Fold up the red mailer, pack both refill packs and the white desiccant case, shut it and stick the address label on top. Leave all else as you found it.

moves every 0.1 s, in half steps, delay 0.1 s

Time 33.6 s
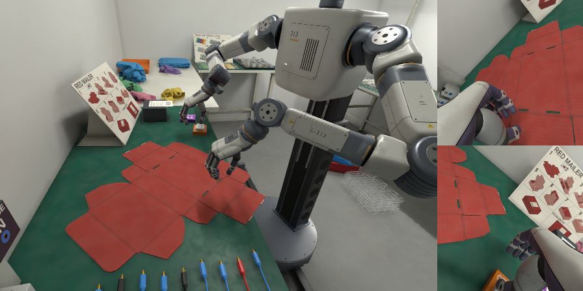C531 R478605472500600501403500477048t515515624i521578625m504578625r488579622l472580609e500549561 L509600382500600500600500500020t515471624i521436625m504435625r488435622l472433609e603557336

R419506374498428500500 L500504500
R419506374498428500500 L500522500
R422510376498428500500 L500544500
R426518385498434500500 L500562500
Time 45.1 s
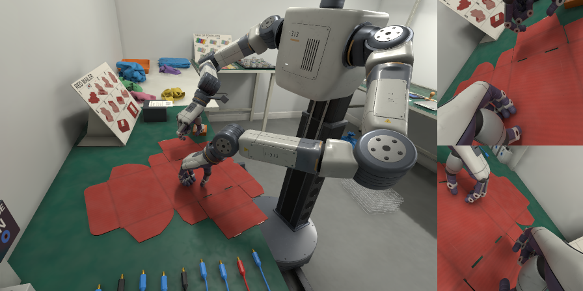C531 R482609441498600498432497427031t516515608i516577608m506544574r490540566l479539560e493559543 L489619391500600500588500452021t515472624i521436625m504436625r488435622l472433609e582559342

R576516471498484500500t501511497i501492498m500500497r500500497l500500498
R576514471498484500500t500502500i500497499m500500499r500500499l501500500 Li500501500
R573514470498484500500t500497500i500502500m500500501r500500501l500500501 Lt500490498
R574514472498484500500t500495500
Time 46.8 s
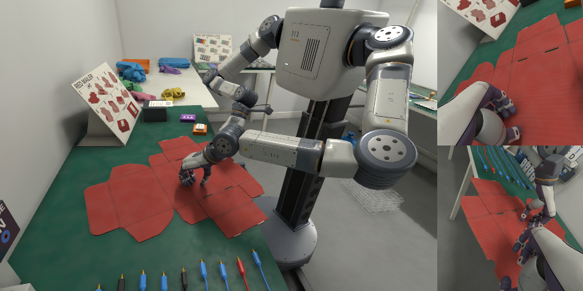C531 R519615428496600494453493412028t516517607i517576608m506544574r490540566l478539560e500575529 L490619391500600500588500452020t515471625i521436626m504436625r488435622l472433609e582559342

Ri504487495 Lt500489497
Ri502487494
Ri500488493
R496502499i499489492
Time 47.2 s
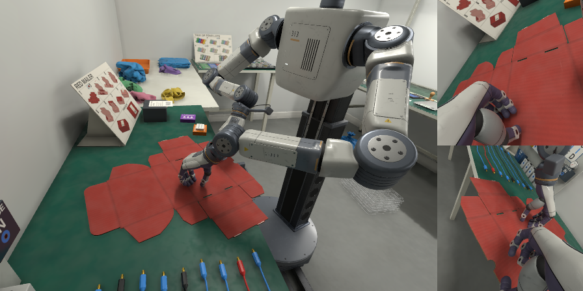C531 R519615428496600494453493412020t516517607i523560605m506544574r490540566l478539560e500575529 L490619391500600500588500452020t515471625i521436625m504436625r488435622l472433609e582559342

Ri499490492
Ri499491493
Ri499492494
Ri499492495 Li499500500
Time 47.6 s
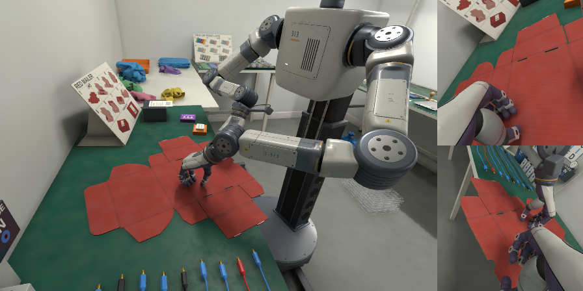C531 R519614428496600494453493412014t516517607i521548596m506544574r490540566l478539560e500575529 L490619391500600500588500452020t515471625i521436625m504436625r488435622l472433609e582559342

Ri499492495
Ri500492494 Lt500489497
Ri500493494
R495506497498500500500i499494494
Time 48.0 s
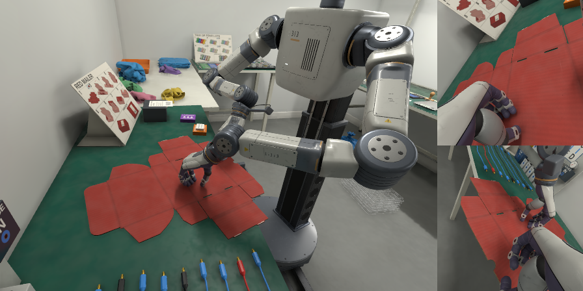C531 R519614428496600494453493412009t516517607i520537589m506544574r490540566l478539560e500575529 L490619391500600500588500452020t514471624i520436625m504436625r488435622l472433609e582559342

R497518497495502503500 Li501499500
R499532496489502506500 Lt501495499
R499544496485502507500 Lt501499500i501495502m499498501
R497550495483500508500 Lt501502501i500494502m499498502
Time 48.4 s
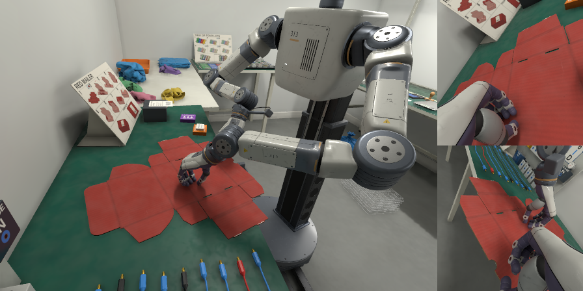C531 R519618427493599489452488413006t516517607i519531583m506544574r490540566l478539560e503577532 L489619392499600501588502452009t515462622i521439624m505437624r488435622l472433609e582559342

R493548495483500508500 Lt501504501
R488538492487500507500e516506517 Lt501506502i500493503
R477520489491500506500e500498502 Lt501507502m500497502
R471506482497500503500e488494490 Lt501509502i501491502
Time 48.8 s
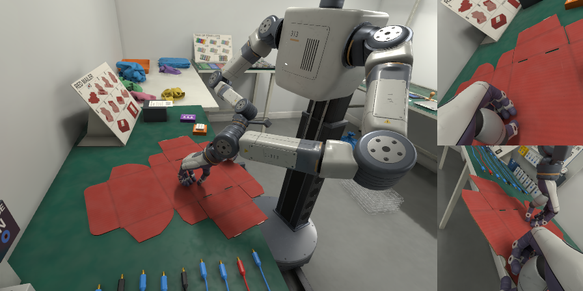C531 R518626426489597480453477415006t516517607i519531583m506544574r490540566l478539560e507578535 L489619392498600501588502452009t515463622i521440624m504437625r488435622l472433609e582559342

R476492485503500497500e482492485 Lt500509502i501490502m500496502
R483480487509500494500 Lt500510503
R485466489513500493500 Lt500512503i501489503m500496502
R479456486517500492500 Lt500513503i500489503m499495502
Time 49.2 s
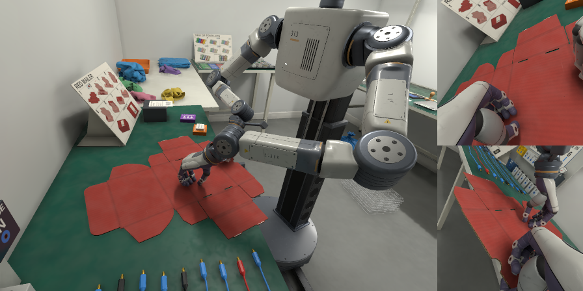C531 R514624424490598482453480414006t517516607i519531583m506544574r490540566l478539560e503576532 L489619392498600501588502452011t516464623i521439624m504437625r488435622l472433609e582559342

R471450482518500490500 Lt500515503i500488503
R460446478518500490500 Lt499516503
R449450472 Lt499517503i500487502
R440458470 Lt499517503
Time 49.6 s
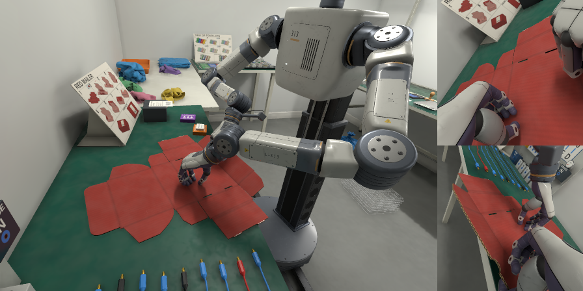C531 R510615422495600493452491413008t518515608i519531583m506544574r490540566l478539560e496572525 L489619392498600501588502452014t516466623i521438625m503435625r488435622l472433609e582559342

R434472469e469470478 Lt499517503i501487502m500496502
R432484468e471472480 Lt499518503
R428502471
R431516474 Lm501497501
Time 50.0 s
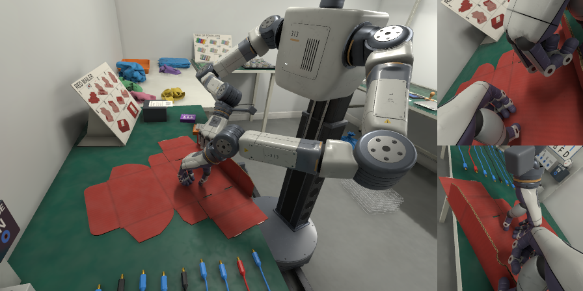C531 R499610416496600494452493413008t519515608i519531583m506544574r490540566l478539560e491567521 L489619392498600501588502452019t516468624i521433626m504435626r488435622l472433609e582559342

R436530477 Lt499517502i500493501
R445534481 Li500495501
R463528488 Lt498517502
R479514496 Li500497501
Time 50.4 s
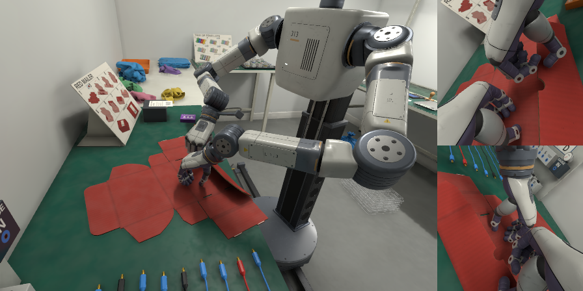C531 R490614413497600494452493413009t520514607i519531583m506544574r490540566l478539560e490566519 L489619392498600500588502452023t516471624i521431626m505434626r488435622l472433609e582559342

R495498505
R511480520 Li501499501m499500500
R535468546 Li500500501m499501500
R557470572500498500500e506486564 Lt498512501
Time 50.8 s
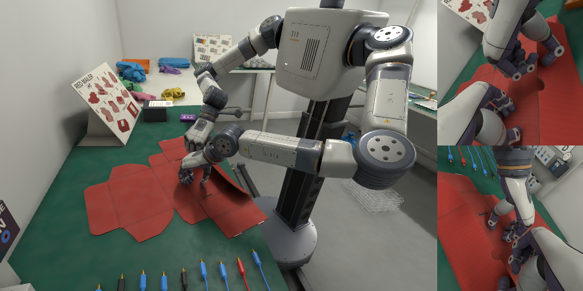C531 R491611415496600494451493413007t518516607i519531583m506544574r490540566l478539560e490566523 L489619392499600501588501452026t516474625i521433626m504433626r488435622l472433609e582559342

R550484596502496500500 Lt498511501i500499500m500502499
R527498605502492500500 Lt498510501i500500499
R507508599502492498500
R497510579500492498500 Lt498509502
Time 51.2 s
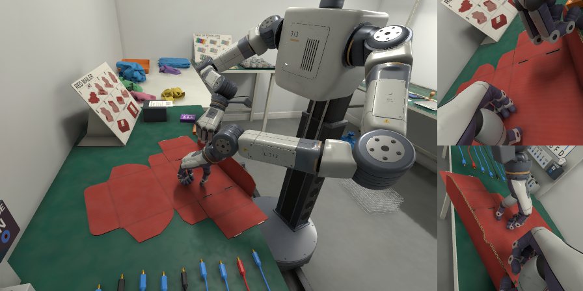C531 R499608433496600494454493411006t516517607i519531583m506544574r490540566l478539560e493560542 L489619392499600501588501452025t515474625i521433626m504435625r488435622l472433609e582559342

R495508544 Li500502500
R497506515 Lt498508502i500502500
Li500502500
Lt498508501
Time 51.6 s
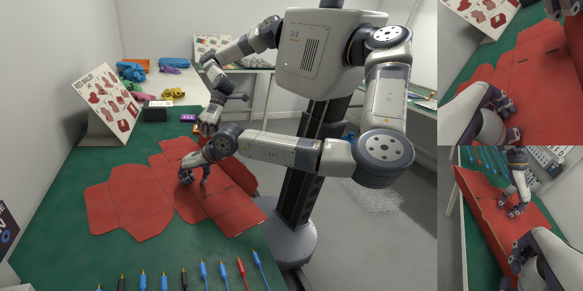C531 R499609442496600493457492410006t516517607i519531583m506544574r490540566l478539560e495557548 L489619392500600500588500452022t515472625i521435626m504435625r488435622l472433609e582559342

hold
R486504509
R469510525502498500500 Lt497508501
R450516535 Lt497507501
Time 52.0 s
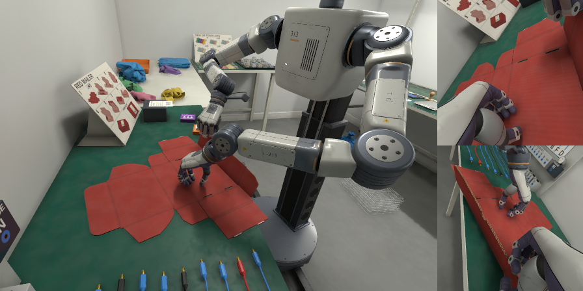C531 R498609443497600494457493410006t516517607i519531583m506544574r490540566l478539560e495555551 L489619392500600500588500452022t515472625i521435626m504435625r488435622l472433609e582559342

R436518534500502500500 Li500500499
R430516515500508500500
R428512489500514500500 Lt497506501
R433510464500518500500e481512461 Lt498506501
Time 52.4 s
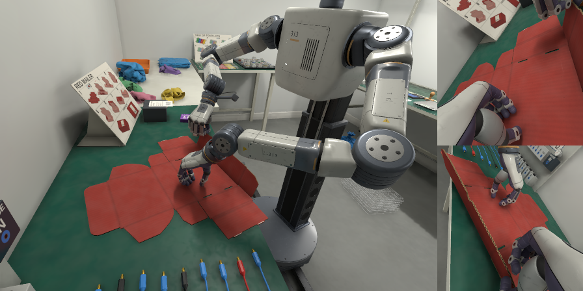C531 R487612448496600494454493411006t516517607i519531583m506544574r490540566l478539560e495551554 L489619392500600500588500452022t515472625i521436625m504435625r488435622l472433609e582559342

R434510449500522500500
R445508436500522500500 Li500500501
R467508423500520500500
R498504416500516500500 Lt498506501
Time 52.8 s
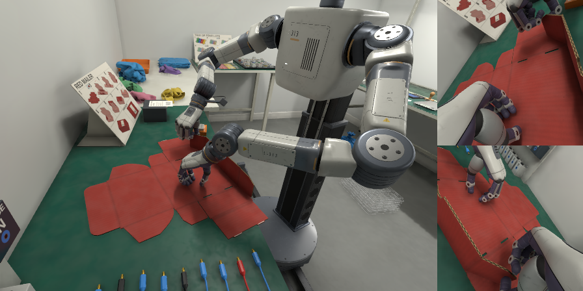C531 R476613439496600494443493418006t516517607i519531583m506544574r490540566l478539560e491557542 L489619392500600500588500452021t515472625i521435625m504435625r488435622l472433609e582559342

R527504416500510500500
R551502432500506500500 Lt498505501
R563506449
R565508469e508528463 Lt498504501
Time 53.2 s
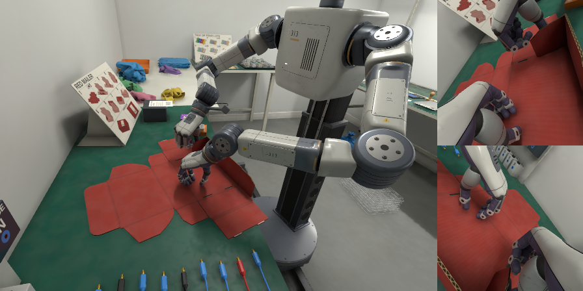C531 R482613425495600494437493422006t515517607i519531583m506544574r490540566l478539560e492565529 L489619392500600500588500452021t515472625i521436626m504435625r488435622l472433609e582559342

R561510480
R545508490
hold
R487500499502498500500 Lt497503501
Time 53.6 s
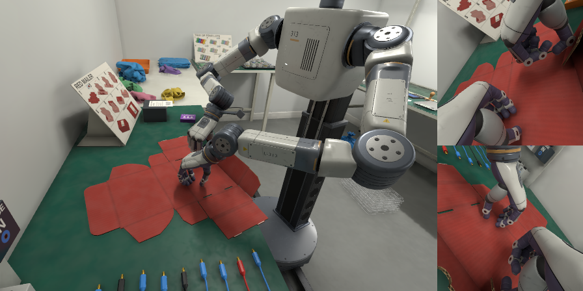C531 R492614422495600494438493422006t515517607i519531583m506544574r490540566l478539560e493569525 L489619392500600500588500452021t515472625i521436626m504435625r488435622l472433609e582559342

R461496500502496500500 Li500500499
R434490506500492500500
R417486512500488500500
R413480515500484500500
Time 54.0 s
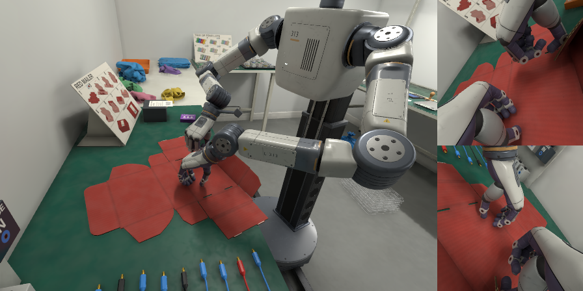C531 R487613422495600495440493421006t516517607i519531583m506544574r490540566l478539560e491566527 L489619392500600500588500452020t515471625i521436625m504435625r488435622l472433609e582559342

R422478517500482500500 Li500500501
R444484514500486498500
R471492506 Lt498504500
hold
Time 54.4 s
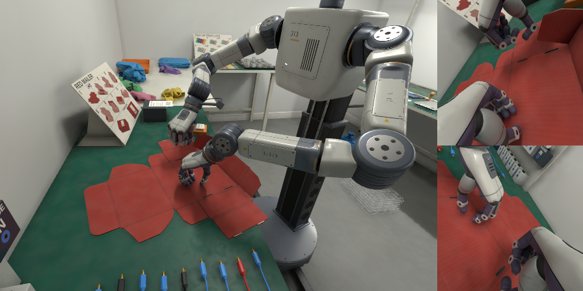C531 R472609426496600494449493414006t516517607i519531583m506544574r490540566l478539560e487557533 L489619392500600500588500452020t515471625i521436626m504435625r488435622l472433609e582559342

hold
Li500499500
Lt498502501
hold
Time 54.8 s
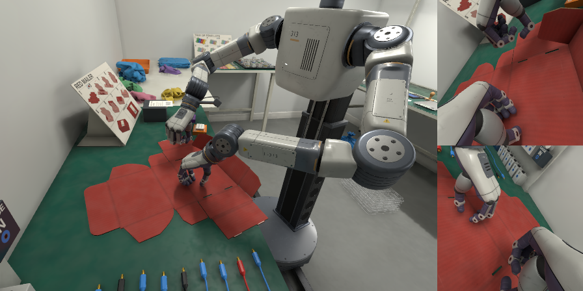C531 R472609426496600494449493414006t516517607i519531583m506544574r490540566l478539560e487557533 L489619392499600500588501452021t515472624i521436625m504435625r488435622l472433609e582559342

R498506498 Lt498502501i500499500
hold
Lt498502501
R497504497
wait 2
R475510499502490500500 Lt497502501
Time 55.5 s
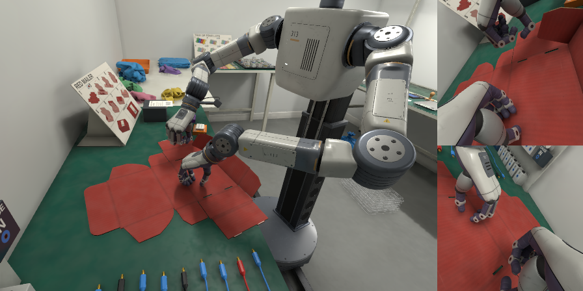C531 R472609426496600494449493414006t516517607i519531583m506544574r490540566l478539560e487557533 L489619392500600500588500452021t515471624i521435625m504435625r488435622l472433609e582559342

R451518500502478500500
R419528503502464500500 Li500500501
R402534503500456500500
R395534505500454500500
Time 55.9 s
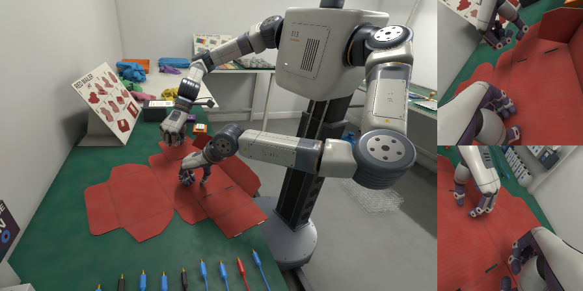C531 R463613427497600495464494407006t516517607i519531583m506544574r490540566l478539560e484552531 L489619392500600500588500452020t515471624i521436626m504435625r488435622l472433609e582559342

R398532504500456500500
R418536501498464500500
R446548497498476498500
R474548495498486500500
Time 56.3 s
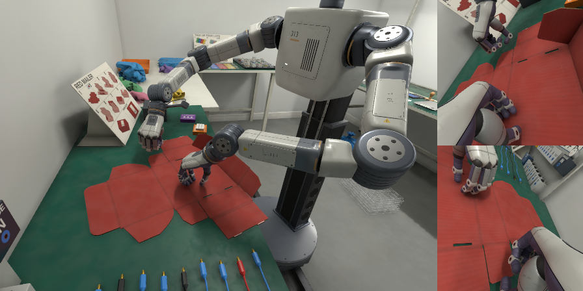C531 R445619428499600494489493401006t516517607i519531583m506544574r490540566l478539560e482551524 L489619392499600500588501452020t515471625i521436626m504435625r488435622l472433609e582559342

R492536492500494500500 Lt498501501i500499500
R501520487
R506510480e497498486
R508506482 Li500499500
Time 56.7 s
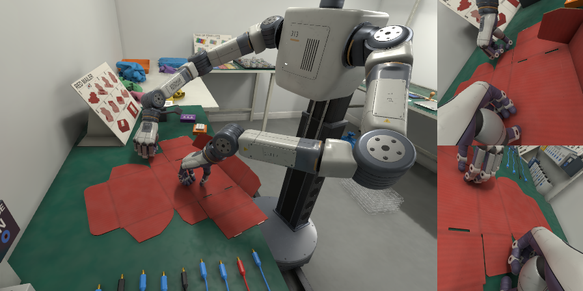C531 R444624427499600493493493400006t516517607i519531583m506544574r490540566l478539560e482554520 L489619392500600500588500452020t515470625i521436626m504435625r488435622l472433609e582559342

R505502485
R505494487 Lt498502500
R503486487
R505476487
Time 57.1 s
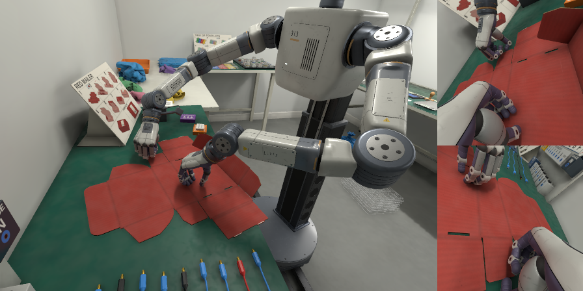C531 R445623425499600493493493400008t514515608i519531583m506544574r490540566l478539560e481552520 L489619392500600500588500452021t515471625i521436625m504435625r488435622l472433609e582559342

R507468484 Li500499500
R509464477
R514462472
R517464466
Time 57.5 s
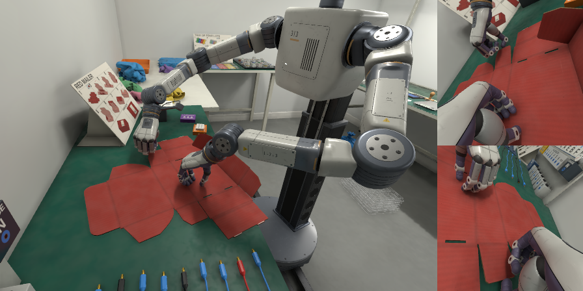C531 R446617424499600493494493400008t513515608i519531583m506544574r490540566l478539560e480549521 L489619392500600500588500452021t515471624i521436625m504435625r488435622l472433609e582559342

R522468458
R525474454 Lt498501500
R528482449
R529494447e494492471 Lt499501501
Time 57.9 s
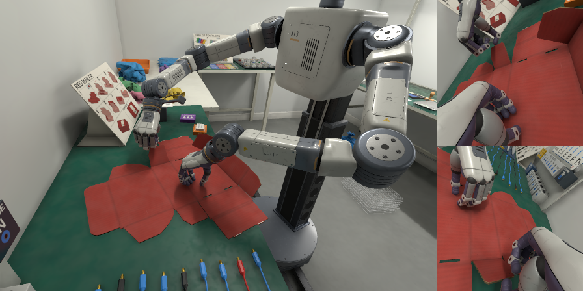C531 R448609419499600493493493400008t514515607i519531583m506544574r490540566l478539560e479547519 L489619392500600500588500452021t515471624i521435625m504435625r488435622l472433609e582559342

R529508447
R530522448
R529534447 Li500501500
R526544451
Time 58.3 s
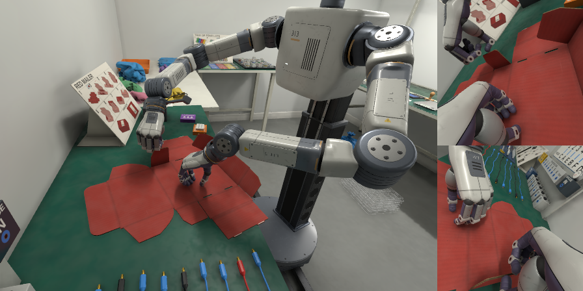C531 R455607408499600493494493400004t517519606i519531583m506544574r490540566l478539560e478547511 L490619392499600500588501452020t515470624i521434625m504435625r488435622l472433609e582559342

R523544456 Li500502500
R518536461
R517538466
R514544470
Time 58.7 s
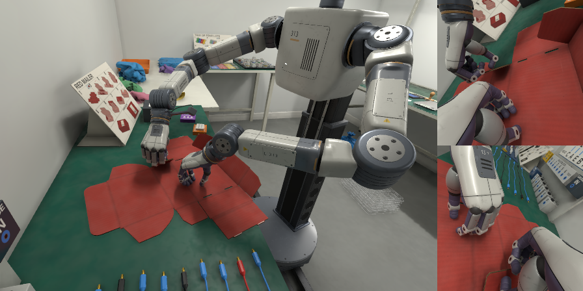C531 R459614401499600493493493400006t516517607i519531583m506544574r490540566l478539560e479550505 L489619392500600500588500452020t515471625i521436625m504435625r488435622l472433609e582559342

R509548477
R505540485
hold
R494498501
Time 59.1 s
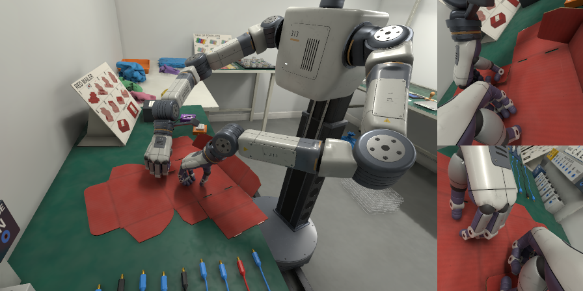C531 R462621397499600493493493400006t516517606i519531583m506544574r490540566l478539560e482554500 L489619392500600500588500452020t515471625i521436626m504435625r488435622l472433609e582559342

R490478510
R477450527e481466537 Lt498502500
R468430550
R459436574
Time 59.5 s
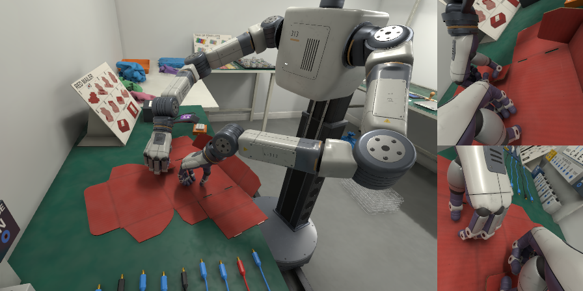C531 R460615400499600493493493400006t516517607i519531583m506544574r490540566l478539560e479549506 L489619392500600500588500452020t515471624i521436625m504435625r488435622l472433609e582559342

R457458591
R457482593
R465496581 Lt498501501
R476502557
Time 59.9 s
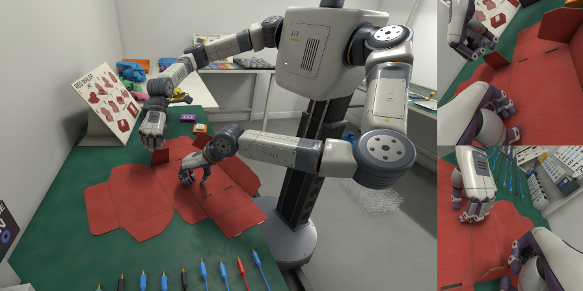C531 R454607415499600493493493400006t516517607i519531583m506544574r490540566l478539560e478546519 L489619392499600500588501452020t515471624i521436625m504435625r488435622l472433609e582559342

Lt498500501
R495506505
hold
hold
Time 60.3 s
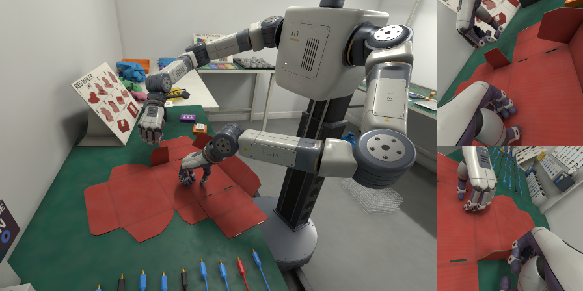C531 R451607423499600493494493400006t516517607i519531583m506544574r490540566l478539560e479545525 L489619392500600500588500452020t515471625i521436625m504435625r488435622l472433609e582559342

hold
hold
R495502497 Lt499501500
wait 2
R495504497
Li500499500
hold
R497506503
R500514529
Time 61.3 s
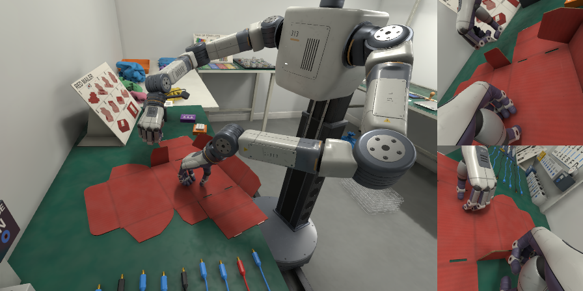C531 R451607423499600493493493400006t516517607i519531583m506544574r490540566l478539560e479545525 L489619392500600500588500452020t515471624i521436625m504435625r488435622l472433609e582559342

R503522561e512494555
R509534596e522492583
R511540616 Lt499500501i499500500
R514546628
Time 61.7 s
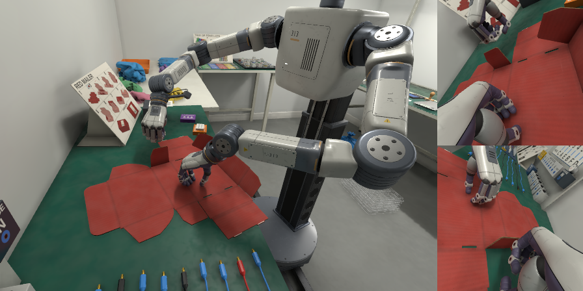C531 R452610433499600493493493400006t516517607i519531583m506544574r490540566l478539560e482544534 L489619392500600500588500452020t515471624i521436625m504435625r488435622l472433609e582559342

R512544620
R510554592
R504558556
R503548522 Li501500500
